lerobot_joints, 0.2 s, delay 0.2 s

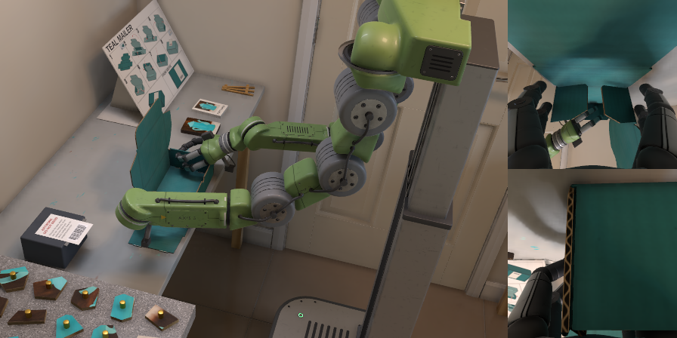R joints -20 -19 21 92 -10 -49 -50, 566 -89 40, 83 3 -55, -4 100 -1, 2, tips 18 -15 144, 18 4 142, -18 4 141, -18 -15 144. L joints 16 7 33 47 89 -122 -149, 531 138 31, 3 -74 -67, 100 3 1, 126, tips 18 77 145, 18 -76 145, -18 -73 146, -18 77 144. Torso joints 732. Base. Camera 62 1290 1135, 16 -78 -61, -96 -26 7
{"right_j1.pos": -20.1, "right_j2.pos": -18.7, "right_j3.pos": 20.8, "right_j4.pos": 92.4, "right_j5.pos": -10.2, "right_j6.pos": -48.7, "right_j7.pos": -50.1, "right_grip.pos": 2, "right_thumb_x.pos": 18.1, "right_thumb_y.pos": -14.5, "right_thumb_z.pos": 144.2, "right_index_x.pos": 18.4, "right_index_y.pos": 3.7, "right_index_z.pos": 142.0, "right_middle_x.pos": -18.4, "right_middle_y.pos": 3.5, "right_middle_z.pos": 141.5, "right_ring_x.pos": -18.4, "right_ring_y.pos": -14.7, "right_ring_z.pos": 144.2, "left_j1.pos": 15.8, "left_j2.pos": 7.3, "left_j3.pos": 33.2, "left_j4.pos": 47.5, "left_j5.pos": 88.9, "left_j6.pos": -122.3, "left_j7.pos": -148.9, "left_grip.pos": 100, "left_thumb_x.pos": 18.2, "left_thumb_y.pos": 77.3, "left_thumb_z.pos": 144.8, "left_index_x.pos": 18.4, "left_index_y.pos": -75.6, "left_index_z.pos": 145.2, "left_middle_x.pos": -18.4, "left_middle_y.pos": -73.2, "left_middle_z.pos": 146.0, "left_ring_x.pos": -18.4, "left_ring_y.pos": 76.9, "left_ring_z.pos": 144.2, "t1.pos": 731.6, "forward.pos": 0.0, "left.pos": 0.0, "turn_left.pos": 0.0}

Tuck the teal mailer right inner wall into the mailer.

{"right_j1.pos": -19.8, "right_j2.pos": -18.4, "right_j3.pos": 20.1, "right_j4.pos": 91.3, "right_j5.pos": -10.2, "right_j6.pos": -47.8, "right_j7.pos": -50.6, "right_grip.pos": 0, "right_thumb_x.pos": 18.9, "right_thumb_y.pos": 10.9, "right_thumb_z.pos": 130.4, "right_index_x.pos": 18.4, "right_index_y.pos": -27.3, "right_index_z.pos": 119.2, "right_middle_x.pos": -18.4, "right_middle_y.pos": -23.8, "right_middle_z.pos": 121.9, "right_ring_x.pos": -18.4, "right_ring_y.pos": 22.6, "right_ring_z.pos": 120.8, "left_j1.pos": 17.3, "left_j2.pos": 6.2, "left_j3.pos": 35.5, "left_j4.pos": 49.3, "left_j5.pos": 86.5, "left_j6.pos": -124.7, "left_j7.pos": -147.1, "left_grip.pos": 100, "left_thumb_x.pos": 18.2, "left_thumb_y.pos": 70.8, "left_thumb_z.pos": 146.5, "left_index_x.pos": 18.4, "left_index_y.pos": -70.2, "left_index_z.pos": 146.3, "left_middle_x.pos": -18.4, "left_middle_y.pos": -66.6, "left_middle_z.pos": 146.8, "left_ring_x.pos": -18.4, "left_ring_y.pos": 67.0, "left_ring_z.pos": 146.6, "t1.pos": 730.9, "forward.pos": 0.1, "left.pos": 0.0, "turn_left.pos": 0.0}
